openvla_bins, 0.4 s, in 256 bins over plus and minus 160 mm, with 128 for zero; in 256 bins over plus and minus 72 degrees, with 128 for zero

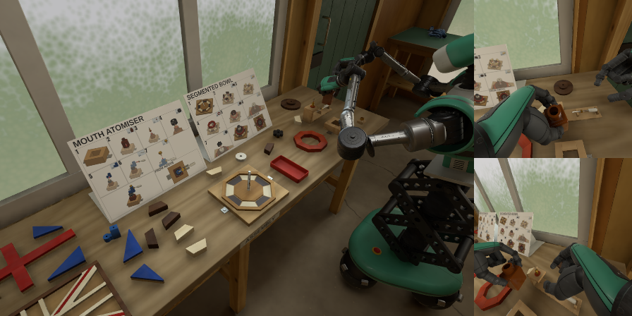R 505 -400 1419, -46 89 0, -84 -43 34, 16, tips 15 25 124, 15 68 125, 7 44 75, -10 40 66, -22 39 60. L 438 -309 1350, 24 42 87, 84 36 -41, 38, tips 15 -18 124, 24 -72 125, 6 -72 125, -10 -43 56, -22 -41 51. Base. Camera 789, 1 -78 -63

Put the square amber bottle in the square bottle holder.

77 167 152 129 125 114 42 128 128 128 128 128 128 128 128 128 128 128 128 128 128 128 164 169 137 128 141 139 63 128 128 128 128 128 128 128 128 128 128 128 128 128 128 128 128 128 128
